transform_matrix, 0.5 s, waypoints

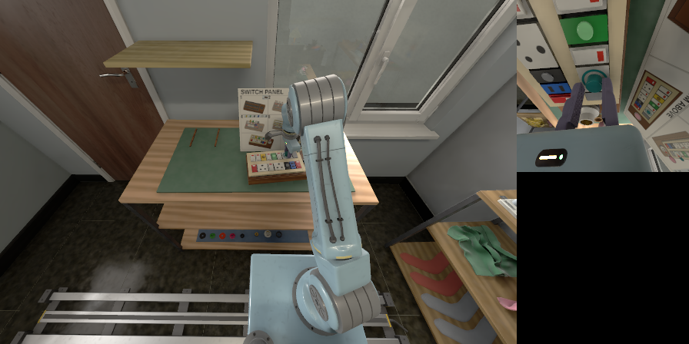R 605 64 87, 0 1 -100, 96 26 0, 28. Base. Camera 17 186 636, 64 1 -77, 2 -100 0
matrix: -0.264 0.965 -0.001 0.605 0.964 0.264 0.007 0.064 0.007 0.001 -1.000 0.087; gripper: 0.028
base: 0.000 0.000 0.000

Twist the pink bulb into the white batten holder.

matrix: -0.243 0.970 0.015 0.607 0.969 0.242 0.053 0.048 0.048 0.027 -0.998 0.131
